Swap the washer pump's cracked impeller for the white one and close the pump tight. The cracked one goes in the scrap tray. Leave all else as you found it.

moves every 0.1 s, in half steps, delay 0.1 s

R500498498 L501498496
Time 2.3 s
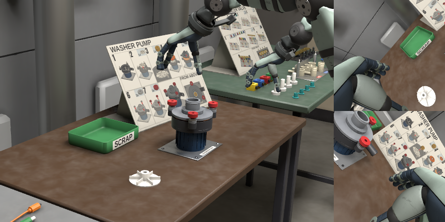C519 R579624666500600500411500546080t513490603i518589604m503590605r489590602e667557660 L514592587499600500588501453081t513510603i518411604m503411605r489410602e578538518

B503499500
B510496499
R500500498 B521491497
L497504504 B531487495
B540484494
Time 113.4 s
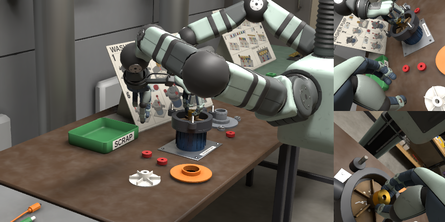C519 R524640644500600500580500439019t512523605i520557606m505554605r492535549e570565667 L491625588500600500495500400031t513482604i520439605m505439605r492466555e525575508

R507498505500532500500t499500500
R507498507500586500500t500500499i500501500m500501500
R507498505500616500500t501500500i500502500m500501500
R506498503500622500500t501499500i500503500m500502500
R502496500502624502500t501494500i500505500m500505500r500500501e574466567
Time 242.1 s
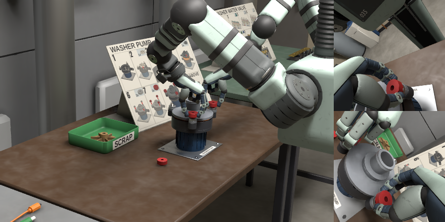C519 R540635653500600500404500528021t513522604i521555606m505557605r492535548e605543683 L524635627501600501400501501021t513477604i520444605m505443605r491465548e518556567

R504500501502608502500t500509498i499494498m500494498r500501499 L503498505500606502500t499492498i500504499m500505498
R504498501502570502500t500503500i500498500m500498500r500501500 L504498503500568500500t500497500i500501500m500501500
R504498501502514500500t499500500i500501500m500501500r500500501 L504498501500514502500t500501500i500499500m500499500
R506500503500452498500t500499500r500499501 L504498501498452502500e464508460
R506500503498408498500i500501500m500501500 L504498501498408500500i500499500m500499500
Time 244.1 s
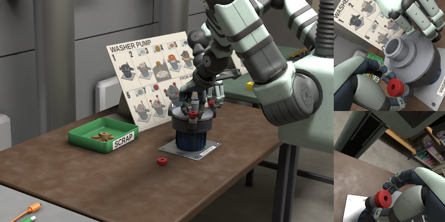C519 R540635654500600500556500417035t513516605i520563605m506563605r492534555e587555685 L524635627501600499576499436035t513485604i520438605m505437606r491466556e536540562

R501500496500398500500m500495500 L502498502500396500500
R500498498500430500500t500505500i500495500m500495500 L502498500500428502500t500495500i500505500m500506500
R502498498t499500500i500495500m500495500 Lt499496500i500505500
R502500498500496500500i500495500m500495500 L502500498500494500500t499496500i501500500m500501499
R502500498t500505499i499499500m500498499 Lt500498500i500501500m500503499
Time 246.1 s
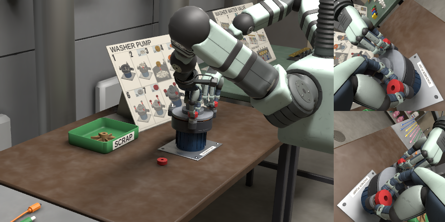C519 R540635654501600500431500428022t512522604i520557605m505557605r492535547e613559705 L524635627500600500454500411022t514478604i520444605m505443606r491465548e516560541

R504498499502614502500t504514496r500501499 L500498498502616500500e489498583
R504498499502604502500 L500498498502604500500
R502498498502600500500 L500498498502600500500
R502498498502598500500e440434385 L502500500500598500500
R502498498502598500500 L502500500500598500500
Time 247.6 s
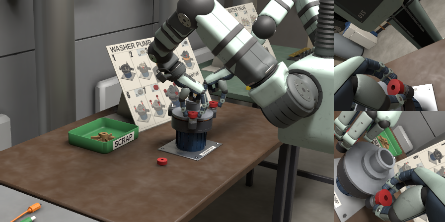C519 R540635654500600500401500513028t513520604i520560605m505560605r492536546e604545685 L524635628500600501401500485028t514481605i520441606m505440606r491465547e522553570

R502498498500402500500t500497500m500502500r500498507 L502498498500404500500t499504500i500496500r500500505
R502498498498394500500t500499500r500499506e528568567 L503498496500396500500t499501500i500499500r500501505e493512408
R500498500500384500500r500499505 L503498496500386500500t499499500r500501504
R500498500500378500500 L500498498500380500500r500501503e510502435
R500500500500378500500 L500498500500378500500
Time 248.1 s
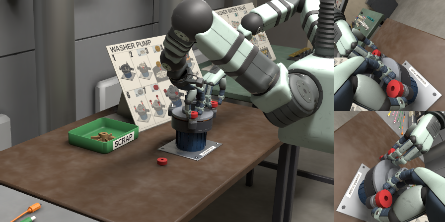C519 R540635654500600500441500419035t513515605i520563605m505563605r492533555e611562706 L524635627500600500466500406036t513485605i520437606m505437605r491466554e519556542

R502500500498384500500 L500498500500384500500r500500501
R502500498498392500500 L502498500500392500500
R502500498500396500500 L504498503500396500500e556436580
R502500498500400500500 L502500502498400500500e564440604
R502498500500402500500t500501500i500499500m500499500 L502500500498400500500t500499500i500502500m501501500e559458615
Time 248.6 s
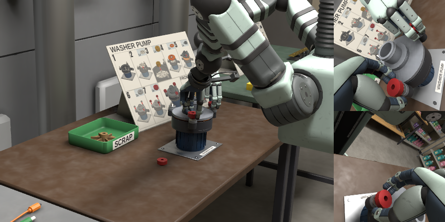C519 R540635654500600500535500406035t513515605i520563605m505563605r492533555e592557692 L524635627501600500559499419035t513485605i520437606m505437605r491466555e532542555

R502498498500398500500t500505500i500496500m500495500 L502500500500396500500t500495500i500505500m501505500e546482619
R501500496500394500500i500495500 L502500502500392502500i500506500e547496621
R499500496500420500500t500505500i500495500m500495500 L500498500500418502500t500495500i500506500m500505500
R502498498500462500500t500504500i500495500m500495500 L502498500500460500500t500495500i500506500m500505500
R504498501502518500500t500504500i499500500m500499500 L502498498500516500500t500498500i500501500m500501500
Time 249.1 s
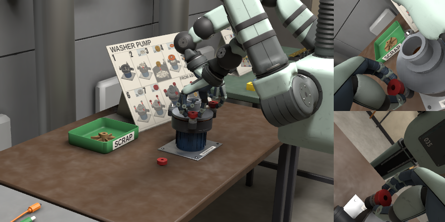C519 R540635653500600499589500454025t513520605i520559606m505558606r492533555e580552667 L524635628500600500598500480025t513480605i520442606m506442606r491466555e543539578

R504500501502570500500t500501500i499499500m500499500e531512584 L504500499500570500500t500495499i500504499m500502499
R504500503500600500500t501507498i499497499m500497498r500501499 L504500499502600498500t501490497i499506498m499505498r500500498
R504498501498604500500t502512497i500494499m500493498r500500498 L504500499502602498500t501486496i499509497m499507497
R504498499500600500500t503514496i500493498m500492497r500500497 L503498496502600500500r500500497
R504498499500598500500t503514496i499492498m500492497 L503498496502598500500t499489497i499507498m500506498
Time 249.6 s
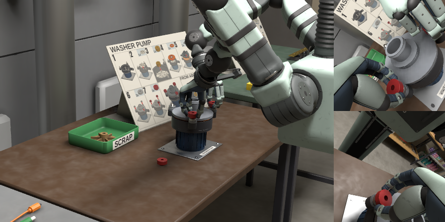C519 R540635654500600500530500405022t512522604i520557605m505557605r492534553e593556692 L524635628501600500555499417022t514477604i520444605m505443605r491466553e525548551

R504496499500598500500m500492497r500500498 L502496498502598500500t499488497i499508498m500507498r500500498
R506496499500604500500r500500498 L502496498502604500500r500500498
R506496499500614502500r500500498 L502496498502614500500t499490497i499507498m500506498r500500498
R504498499500620502500 L502498498502620500500t499488497m501507498r500499498
R505498497502622502500t504514496r500500498 L502498498502622500500t499487496i499508498r500499498
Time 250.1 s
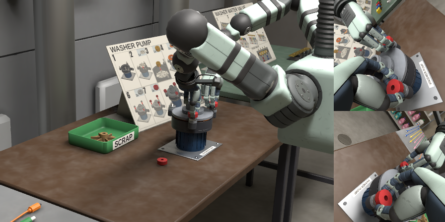C519 R540635654500600500438500421022t512522604i520557605m506557605r492534550e612559704 L524635627501600499463500407021t513477604i520444605m505443605r491466550e516561540

R504498499502620500500 L500498498504620501500r500499498
R504498499500608500500e483458457 L500498498502610500500r500499498
R504498499502602502500r500501498 L502498498502602500500
R504498499502600502500 L502498500500598500500t499490497i499507498r500499499
R502498498502600502500e435438372 L502498498502598500500t499491498i499506499m499506498
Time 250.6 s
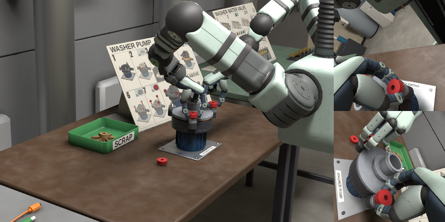C519 R540635654501600499400501508022t512522604i520557605m506557605r492534548e607545688 L524635627501600500402501480021t513478604i521444605m506443605r491464547e517557563

R502498498502602502500e427464375 L502498500502602502500t499489498
R500498498502612500500t505514496r500501500e421486376 L502498502500610502500t499491498i499505499m500505498
R500498498502598502500t503508498i499496499m499495498 L502498500500596500500t499495499i499503499m500503499
R502498498502556502500t501501500i499500500m500499500r500499500 L502498500500554500500t499500500i500501500m501500500
R502498500502496500500t501500500i500501500m500501500r500499500 L502498498500496500500t498501500i500500499m500499500
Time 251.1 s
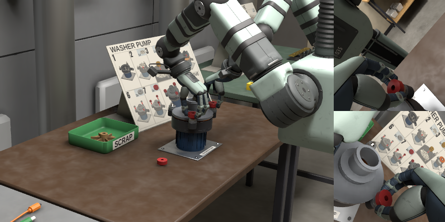C519 R540636653500600500436500577023t511522604i520557605m506558605r492535547e592540661 L524635628501600500418500557022t516478605i520444606m505443605r491464547e534550589

R504498503500436498500t501499500i500502500 L504500499500436502500i500499500m500499500e451510441
R504498503498402498500 L504500499500400500500t498501500m500499500
R504500503498394500500t500499500i500502500m500501500e565540650 L504498501500394500500i500498500m500498500
R504500501498398502500t499496500i500504500m500504500 L502498498498400500500t499504499i500496500m500495500
R504498499498402500500i500504500m500505500 L502498498498402500500t499506499i500494499m500495499r500501504
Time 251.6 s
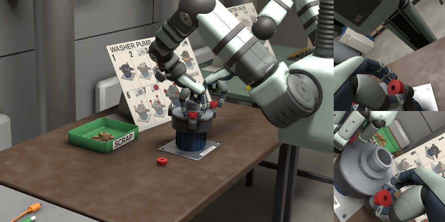C519 R540635654500600500401501513028t512519604i520560605m506560605r492534547e605547689 L524635628500600500401500485028t513481605i520441605m505440606r491464547e520554567

R504498499500400500500 L505498497500400498500i500495500m500497500r500502505
R502498498500396500500t500498500i500501500m500501500r500500504 L505498497500398500500t500502500r500502506
R500498498498388500500t501499500r500499505 L502498498500390500500r500501504
R500498500498380500500e483542528 L500498500500382500500r500500503
R500500500500376502500r500500504 L500498500500378500500e514494452
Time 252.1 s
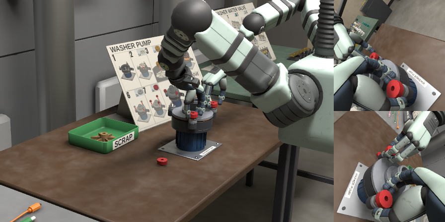C519 R540635654501600500434501425034t512516604i520563605m506563605r492533552e612562706 L524635627500600500458500409036t513485604i520436605m505437605r491466554e519555543

R502500500500380502500r500500503 L502498500500382500500
R502500498500388500500 L502498498500388500500i499501500r500500501
R502498498500396500500r500500502 L502498500500396500500
R502498498500400498500 L502500500498398500500e564436595
R502498500500400498500 L502500502498400500500e563450611
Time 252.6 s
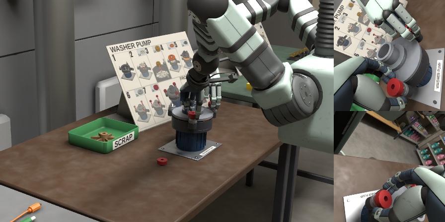C519 R540635654500600500529500404034t513516604i520563605m506563605r492533555e594558694 L524635627501600500553499415036t513485604i520437605m505437605r491466555e531543552

R502500500500400500500t500503500i500497500m500496500 L502500502500400500500t500497500i500503500m500504500e550474617
R501500496500396500500t500504500i500495500m500495500 L500498502500394502500t500495500i500505500m500505500e545490621
R499500496500406500500t500504500m500495500 L502498500500402502500m500505500
R500498498500444498500t500504500i500495500m500494500 L502498500500440500500t500496500i500505500m500506500
Rt500503500i500495500m500497500 Lt500497500i500505500m500505500
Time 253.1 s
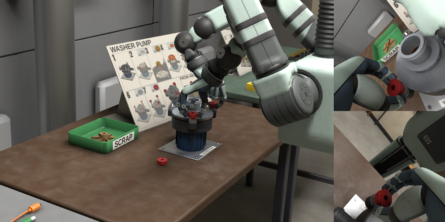C519 R540636653500600500589500454026t513520604i520558605m506558606r492534556e580552667 L524635628500600500598500480026t513480604i520442605m505442606r491466555e543539578

R504500501500498500500t500504500i499500500m500500499 L502500498500498500500t499497501i501500500m500501500
R502500500t500503499i499499499m500497498 Lt500499500i500502500m500502499
Rt501508498i499496499m499494498r500500498 Lt500494499i499504499m500505498r500500499
Rt501513496i499492498m499491497 L504500499500514500500t501489497i499507498m500508497r500500497
Rr500500497 L504500499500554500500t501487496i499508498m500509497
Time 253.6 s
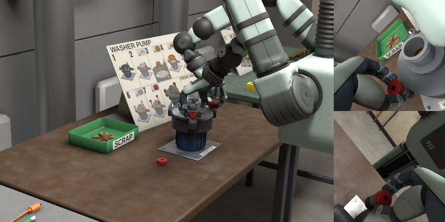C519 R540636654500600500589500455022t512522604i519557605m505557605r492534554e580552666 L524635628500600500597500477023t513479604i520443606m505443606r491466554e543539577

L505500497500592500500t501486496i499509498m500510497
Rt502512497r500500498 L505500497502604498500r500500498
Rt502508499i500495499m500495499r500500498 L504498499502602498500t497488497r500500498e405564371
Rr500500498 L504498499502600500500t495488497r500500498
Rt501509498m500494498r500500498 L506498499502600500500
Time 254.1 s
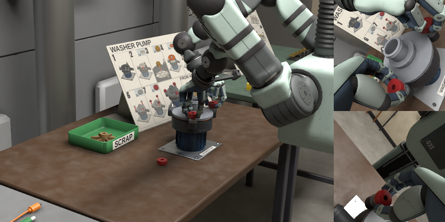C519 R540636653500600500589500455022t513522604i520557605m505557605r492534551e580552667 L524635627500600500546500411021t518477604i520444606m505444606r491466551e523550548

Rt501510498i499494499m500493498r500500498 L506498499500604500500t493488496m500508497r500499498
Rt501512497i499493498r500500498 L506498499500612500500
Rt500508498i499495499m500494498r500501498 L504498499500616498500
L504498499500618498500t493489497r500499498e475526530
L504498499502588498500t495495499i500504499m501503499r500500499
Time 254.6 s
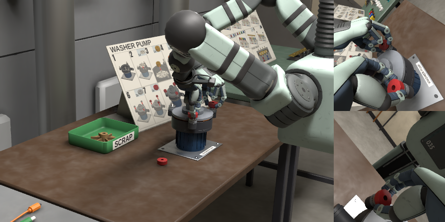C519 R540636653500600500589500455022t512522604i520557605m505556605r492534548e580552667 L524635628499600500452499412020t520477604i520443606m504445605r491465549e515562542

Rm500495498r500501499 L505498497500542498500t498500500i501500500m500499500r500500501
L505498497498484500500t497501500i500499500
Rt501510497i499493498m500493497 L505500497498430500500m500498500
Rt501508498i500495499m500494498r499501499 L502500498498398500500t497502500i499498500
L502498498498388500500i500498500m500499500
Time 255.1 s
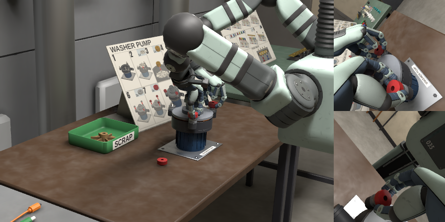C519 R540636653500600500589500454022t512521604i520557605m505556605r492535547e580552667 L524635627500600500476500403024t519478604i520442606m504441606r491465550e516562539

Rm500495499 L502498500500390500500t499505500i500494499m500496499
Ri499495499 L502500502500396502500t497505501i500495500m501495499r500501503
L502500502498400502500t496504501i500496500m501496499r500501504e548430593
L504498503498400500500t496503500i500499500m501498500r500501504
L504498503500400500500t496497500i500503500m501502500r500501504
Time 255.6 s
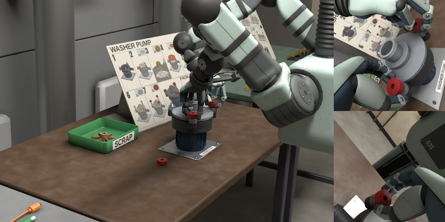C519 R540636653500600500589500455022t513521604i520557605m505556606r491536547e580552666 L524635627501600499564499424035t515484605i520436606m505436605r491466553e527546556

L502500502500394502500t498494500i500506500m500505500
L502500502500396502500t499495500m500505500
L502498502500432500500t500495500i500506500m500505500
L502498500500474500500t500500499i500506500m500505500
Rt501511498i499494499m500494498 Lt500499500i500502500m500501500
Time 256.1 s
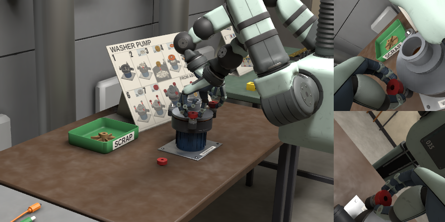C519 R540636653500600500589500455022t512521604i520557605m505556606r491536547e579552666 L524635628500600500598500481025t513479605i520443606m505441606r491467556e544539579

Rt501512497i499493498m500493497 Lt500493499i500503499m500502499r500499499
Rt501516495i499491497m500491496 L502500498500500500500t501486497i499506498m500504498r500500498
Rt501519494i499490497m500490496 Lt502477492i498511496m499510496r500500497
R502498500500506500500t502523492i499488496m500488495 L502500498500506500500t503471488i498515495m499513495
R502498500500530500500t503526491i498487496m500487495 L502498498500530500500m499513495r500500498
R504498501500558500500t504528489i498485495m500486494 L500498498502558500500t502471488i498516495m500514495r500500498
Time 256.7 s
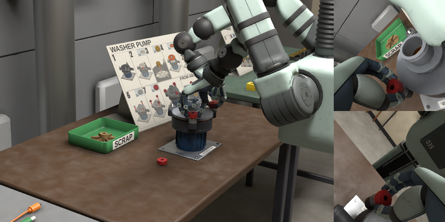C519 R540636654500600500587500451021t511522604i520556605m505556605r491536547e581552670 L524635628500600500597500477021t514476604i520444605m504443605r491466553e543539577

R504498501500572500500t505525491i498487496m500487495 L502498498502574500500r500500498e434518417
R502498498500576500500t508527490m499486494 L502498498502576500500t497471487i498517494r500500498
R502498498500500500500t511528489m498485493 L502498498500500500500
Rt513528489i497488496m498484493 Lt490472488i498518494m501510496r500499498
Rt513528488 L504498501
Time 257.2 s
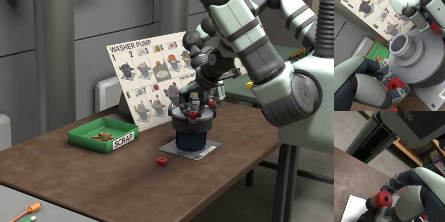C519 R540635654501600500567500426020t507523604i521554605m505556605r491536547e584554680 L524635627500600500585500448019t521476604i520443605m504446605r491466550e537540568

Lt491472487r500499498
hold
Lt492472488i499517494r500499498
Rt513529488i498487495 Lt495486496i500508498m500505498r500500499
Lt501500500i499500500m500500501r500500501
Li499499500m500499500
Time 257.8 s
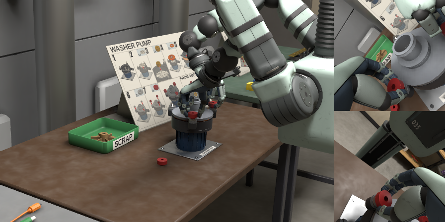C519 R540635654500600500569500427020t508523604i520555605m505556605r491536547e584554680 L524635627500600500586500449021t520477604i520443606m505445605r491465547e537540568

Lt499500500i499499500m500499500
Lt499500500i500499500m500499500
Lt499501500i500499500m500498500
Rt514529487 Lt498505500i500495500m500494500r500501501
Lt494506500i500496500m501493500r500501503
Lt493505500i500498500m501496500r500501505
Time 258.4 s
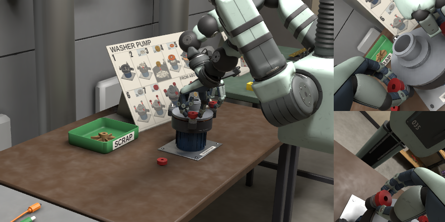C519 R540636654500600500569500427020t509522604i520555605m506556605r491536547e584554679 L524635627500600500586500449029t520481605i519439606m505440605r491466549e537540568

Lt494501500i500501500m501500500r500500505
hold
Lm500501500
Rt514529488i497486495 Lt499501500i501499500m500499500r500500501
hold
Rt515530487
hold
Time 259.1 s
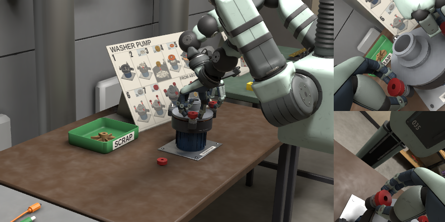C519 R540635654500600500569500428020t510522604i520555605m506556605r491536547e584554679 L524635627500600500586500449034t513484605i520437606m506437605r491466555e537540568

L504490501
L504478501t500499500
L500458498500502500500t500501500i500499500m500499500
L497436493500504500500
L481440483500526500500
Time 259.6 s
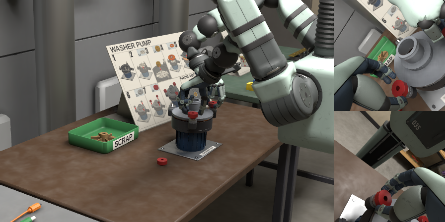C519 R540635654500600500569500428020t510522604i520555605m506556605r491536547e584554679 L523629627500600500585500448035t513484605i520437606m506437605r491466555e539538561

L461470467500556500500
Rt515530487 L445498455502570500500
L438524447502560500500
L441546450500542502500e443590412
L455574462500522502500
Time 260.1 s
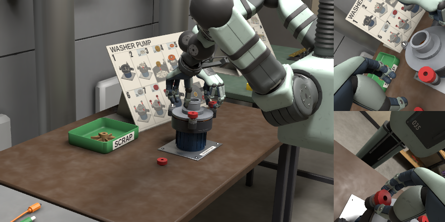C519 R540635653500600500569500428021t512522604i520555605m506555605r491536547e584554679 L511627617500600500554500416036t513485605i520436606m506436605r491466555e524555530

L471594477500508502500
Rm499487494 L484604485
L491604491
L495582493
L499558496
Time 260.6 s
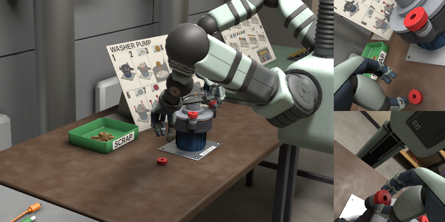C519 R540635654500600500569500428021t512522604i520555605m505555605r491536547e584554679 L504652612500600500548500412036t513485605i520436606m506436605r491466555e514569530

L500528498
hold
L504498501
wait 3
L506498503
L507496505
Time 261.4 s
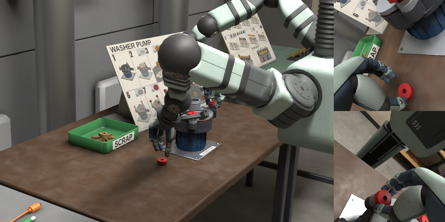C519 R540635654500600500569500428021t512522604i520555605m505555605r491536547e584554679 L503658611500600500549500413036t513485605i520436606m506436605r491466555e513572530

hold
hold
hold
L500516498
L499534496500498498500t500497500i500503500m500502500
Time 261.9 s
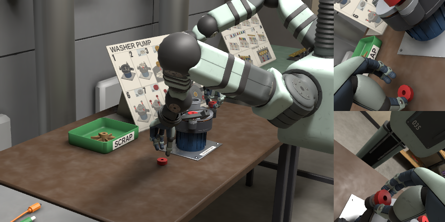C519 R540635654500600500569500428021t512522604i520555605m505555605r491536547e584554679 L504658612499600500548500412036t513485605i520436606m506436605r491466555e512572531

L501538496t500494500i500507500m500505500
L502530498m500505500
L504516501t500495500i500507500m500505500
Lt500495500i500507500m500505500
Lt499500500i500503500m500505500
